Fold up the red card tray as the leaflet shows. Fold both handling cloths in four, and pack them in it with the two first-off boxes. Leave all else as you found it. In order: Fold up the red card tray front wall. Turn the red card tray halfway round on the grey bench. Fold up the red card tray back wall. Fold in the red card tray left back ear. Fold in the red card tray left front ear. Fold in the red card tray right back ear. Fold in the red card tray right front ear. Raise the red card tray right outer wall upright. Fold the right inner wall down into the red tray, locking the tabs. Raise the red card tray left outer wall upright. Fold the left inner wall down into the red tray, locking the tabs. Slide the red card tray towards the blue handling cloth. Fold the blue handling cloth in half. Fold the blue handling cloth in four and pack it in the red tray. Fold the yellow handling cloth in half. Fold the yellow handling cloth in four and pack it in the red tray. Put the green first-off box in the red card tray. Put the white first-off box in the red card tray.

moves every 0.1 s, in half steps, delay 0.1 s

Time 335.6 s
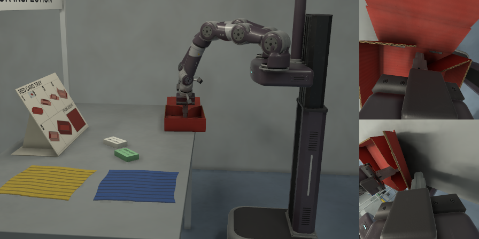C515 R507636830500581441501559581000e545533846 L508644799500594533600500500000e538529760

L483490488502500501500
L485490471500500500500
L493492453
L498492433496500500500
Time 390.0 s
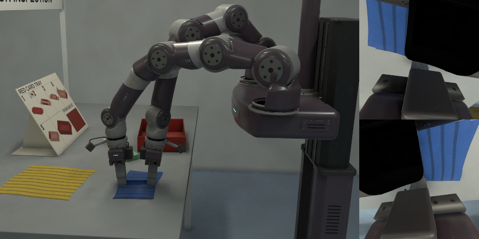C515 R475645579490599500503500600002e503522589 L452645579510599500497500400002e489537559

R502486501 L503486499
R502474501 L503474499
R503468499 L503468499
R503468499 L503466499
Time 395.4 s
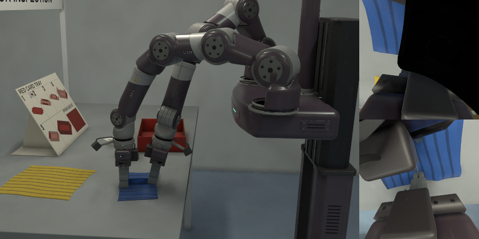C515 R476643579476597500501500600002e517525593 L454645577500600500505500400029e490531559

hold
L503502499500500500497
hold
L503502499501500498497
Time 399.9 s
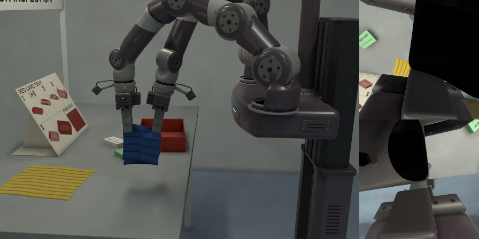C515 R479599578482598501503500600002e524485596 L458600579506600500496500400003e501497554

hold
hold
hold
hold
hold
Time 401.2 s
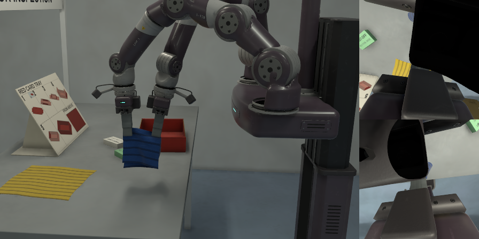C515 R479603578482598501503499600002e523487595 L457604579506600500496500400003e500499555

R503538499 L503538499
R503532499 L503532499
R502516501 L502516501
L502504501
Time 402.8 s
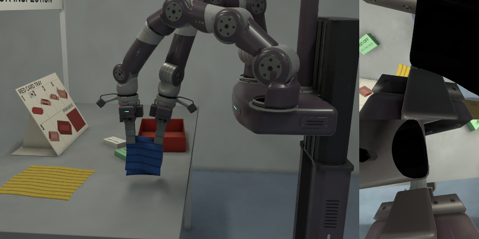C515 R481611588482598501502500600002e521493602 L459612589506600500497500400003e499505565

B493442505
B493437506
B492433507
B492431507
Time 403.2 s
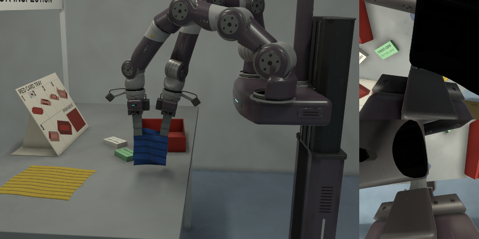C515 R485611612481598500501500600002e524493625 L463612612506600500499500400003e503505588

B492432506
B492434506
B492437506
B493440506
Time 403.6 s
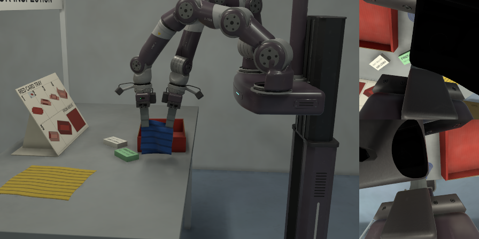C515 R490611639482598500499500600002e528493653 L468612639506600500501500400003e508505615

B494447505
B495455504
B496465503
B497473502
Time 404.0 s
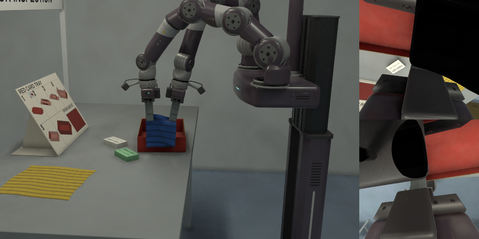C515 R492611660481598499497500600002e531493675 L470612660506600500502500400003e511505637

B498483502
hold
hold
hold
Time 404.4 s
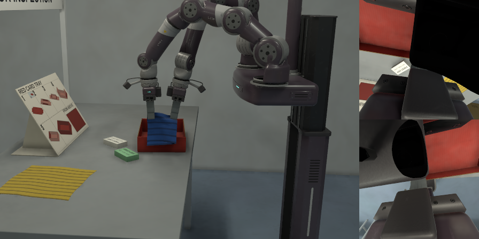C515 R493611665481598499497500600002e532493682 L471612665506600500503500400003e512505644

hold
hold
R502500505 L502500505
R500512509 L500512509
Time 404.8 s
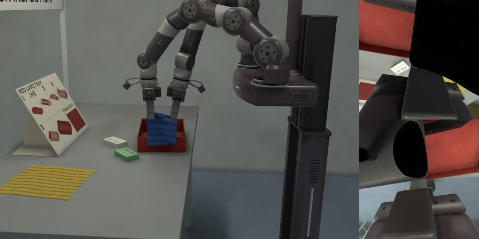C515 R493611665481598500497500600002e532493682 L471612664506600500503500400003e512505644

R498526514500502500500 L497526516
R499538522 L498538523
R500546529 L500546529
R503554532 L501552531
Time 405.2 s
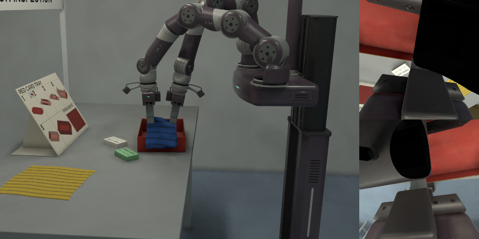C515 R492618668482598500498500600002e529497683 L470618668507600500503500400003e511510647

R501556531 L501556531
R501556531 L501558531
R503558532 L502558534
R502556534500500500500 L501556536
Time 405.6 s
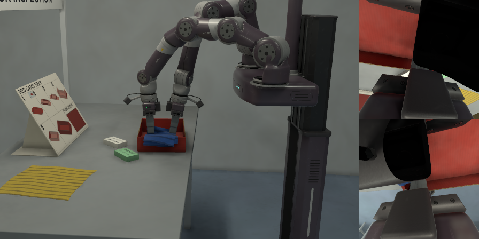C515 R492630675482598500498500600002e527508686 L470631675507600500502500400003e509522651

R501548536 L501550536
R502538538 L502540538
R501528540 L501528540
R502518538 L500518538
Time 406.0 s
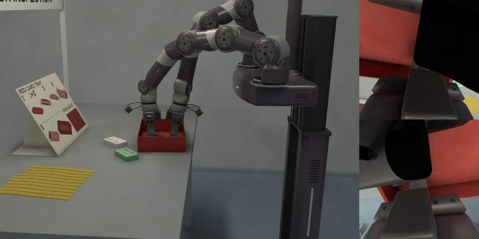C515 R492640683482598499498500600002e526518691 L470641683507600500503500400003e510535656

R502512534 L500510533
R503508528 L503508528
R501504522 L501504522
R501500512 L501502512
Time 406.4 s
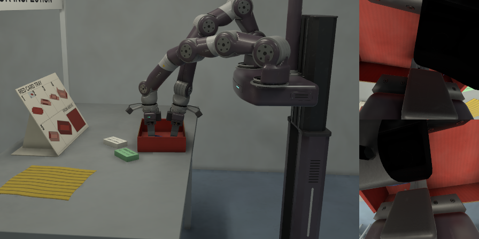C515 R492643690482598499498500600002e525521696 L470643690506600500503499400003e511542660

hold
R503498499
hold
hold
hold
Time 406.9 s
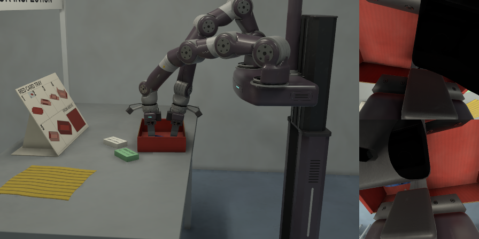C515 R492643691482598499498500600002e525521697 L470644691506600500503500400003e512543660

hold
L501498498
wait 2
R502480496 L500478496
R502460490 L501458489
R502446481 L502446481
R504442473 L504442473
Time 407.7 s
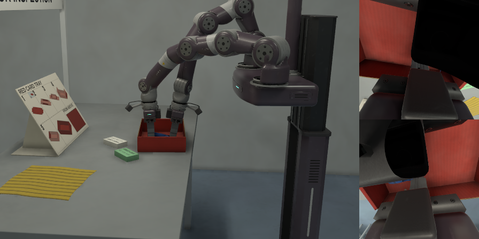C515 R492639691482598499498500600002e526517697 L470639690506600500503500400003e511538660

R502444466 L502442466
R501448463 L501446463
R502456461 L502452461
R503464464 L504462462
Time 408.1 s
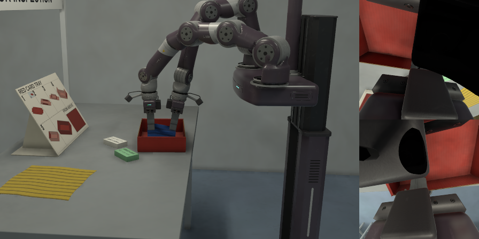C515 R492627684482598500498500600002e527506693 L470628684506600500503500400003e511524656

R504480477 L502478477
R503492493
L501498498
hold
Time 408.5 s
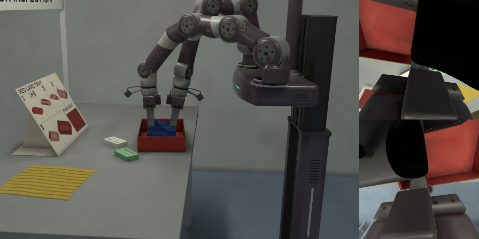C515 R492622679482598500498500600002e527501689 L470623679506600500503500400003e511519653

L503498499
hold
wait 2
R501508512 L501506512
R502518525 L502516525
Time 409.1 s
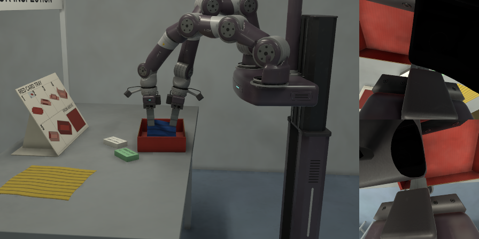C515 R492622680482598500498500600002e527501690 L470623679506600500503500400003e511518653

R502528534 L502528534
R500534538 L502536538
R500540538 L500540538
R502542534 L501544536
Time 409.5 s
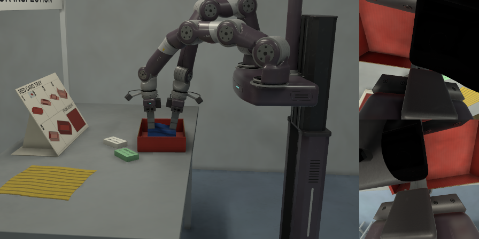C515 R492628686482598499498500600002e526506694 L470629686506600500503500400003e511526657

R504544530 L501546531
R503544528 L501544527
R501536522 L502536521
R500526513 L502526514
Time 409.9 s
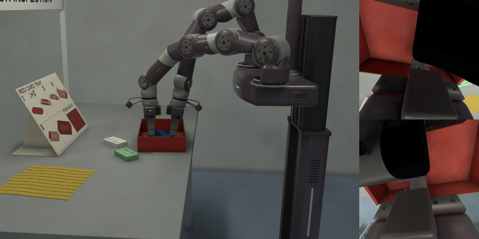C515 R492638693482598499498500600002e525516698 L470638693506600500503499400003e512540661

R501516507 L500516509
R503512503 L502512505
hold
hold
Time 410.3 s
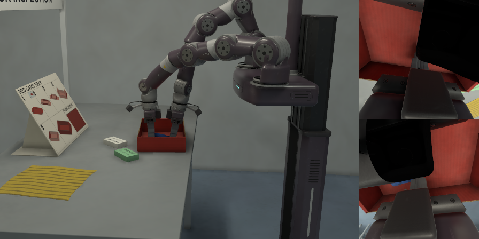C515 R492643696482598499498500600002e525520700 L470643695506600500503500400003e513547662

R500498500
hold
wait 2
R502498501500500500528 L500500500502502501527
R503498503499500497500 L501500503
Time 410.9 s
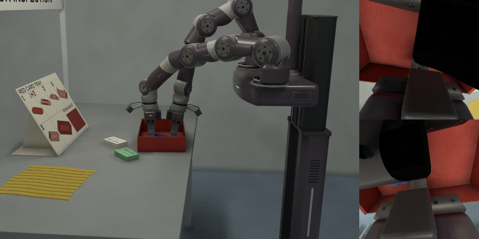C515 R492643696482598500498500600002e525521700 L470643695506600500503500400003e513547662

R505500513500500496500 L500498513506500501500
R504500524501500492500 L498496523511500501500
R506500529500500491500 L497496530513500500500
R506500529500500491500 L495496531513500500500
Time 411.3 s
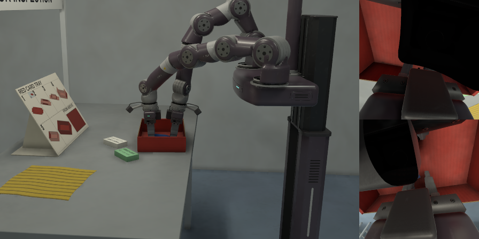C515 R492643699485599499498500600030e521519702 L469643698506600504502504400030e513548662

R504496524501500492500 L496496524511500501500
R503490517502500495500 L498490514506500501500
R504468506502500496500 L497468501
R506450501500500496500 L495448491498500499500
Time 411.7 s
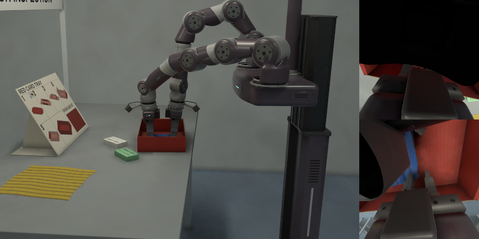C515 R493642704491600499498500600030e514517706 L468643704506599511502511401030e513551662

R504460500 L496460489
R503486499 L501484494
hold
hold
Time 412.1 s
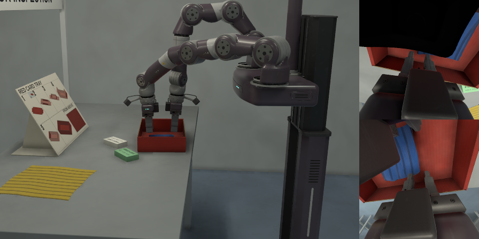C515 R493636705493600499498501600030e511510706 L467636702506599510502510401030e512544662

hold
hold
R502498496
L503496497
hold
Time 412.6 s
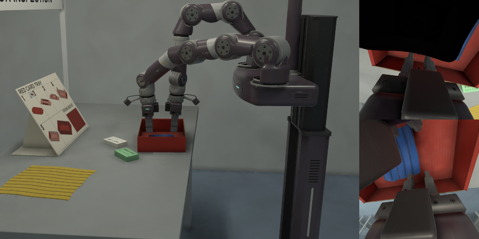C515 R493636704493600499498501600030e511510706 L467636703506599510502510401030e512544662

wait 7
R503498497
hold
R501488498501500498516 L500490491499500502516
R500472500 L497478479497500503500
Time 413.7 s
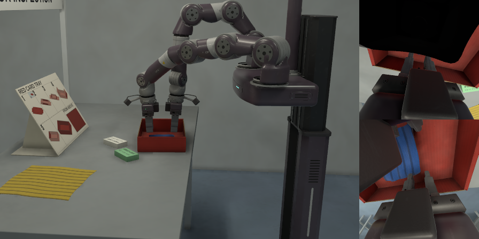C515 R493636704493600499498501600030e511510706 L467635702506599510502510401030e512543662

R500458500500500496500e506464501 L495466467495500502500
R502452501501500494500e519462502 L495460463495500502500
R501446498499496493500e520458505 L496456461495498502500e497474492
R495450496498490495500 L495454458492496503500
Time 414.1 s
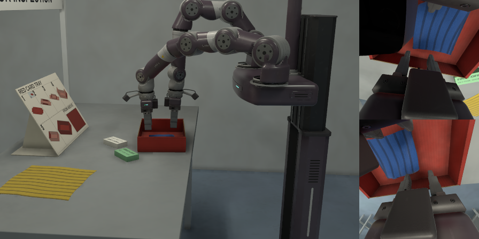C515 R493629705495600501498499600046e512503706 L466630697505600507502507400046e511534660

R488462501500484496500 L495460449492490503500
R481472507500476496500 L495470443495482502500
R479476508501470498500 L498478437497474501500
R480476506501468498500 L500480432497468501500
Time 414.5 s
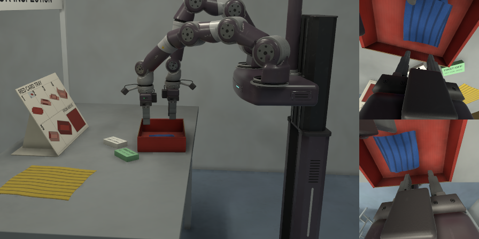C515 R490620706499600499486500599046e514497707 L464622687502600503509503400046e512525655

R481478502501468498500 L501482430496466500500
R479482497500466500500 L502482428496464500500
R479488488500466500500 L502482428497464501500
R478492481500466500500 L500482428497464501500
